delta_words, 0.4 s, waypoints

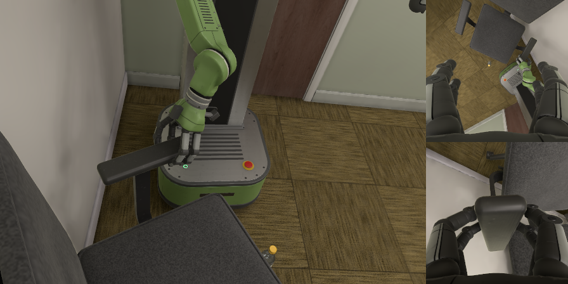R -13 695 562, -33 89 -32, 55 -9 -83, 46, tips 19 -27 145, 18 34 146, -18 37 146, -18 -33 145. L 154 123 357, -10 99 -10, -82 -3 58, 126, tips 18 74 147, 18 -74 147, -18 -74 147, -18 74 147. Camera 1352, 10 75 66, 99 -14 0

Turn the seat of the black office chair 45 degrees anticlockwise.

R left 11 near 4 ccw 1 tipright 1 close 15t500524491i500461486m500460487r500538486 L near 1
